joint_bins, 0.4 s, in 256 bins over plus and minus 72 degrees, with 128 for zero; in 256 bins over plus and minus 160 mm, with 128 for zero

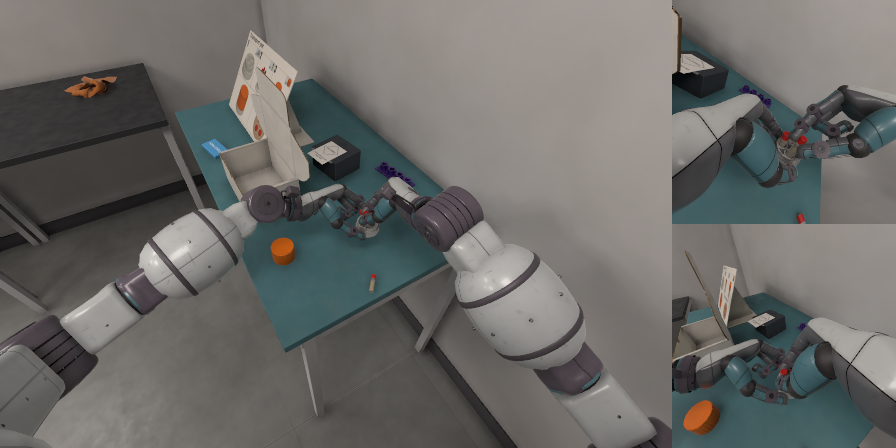R joints 35 28 -36 119 22 -68 71, 644 4 138, 13 59 -80, 98 -17 3, 0, tips 21 45 153, 24 72 155, 9 55 78. L joints 39 37 -42 97 87 -39 25, 660 10 90, -22 -84 -50, -97 25 1, 32, tips 21 -22 153, 22 -92 154, 9 -56 78. Torso joints 549. Base. Head 7 48. Camera 132 10 677, 66 9 -75, 13 -99 0

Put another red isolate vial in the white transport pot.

129 128 128 129 129 127 128 0 126 120 130 127 135 130 128 128 128 128 128 128 128 128 128 128 35 128 128 128 128 128 128 128 128 128 128 128 128 128 128 128
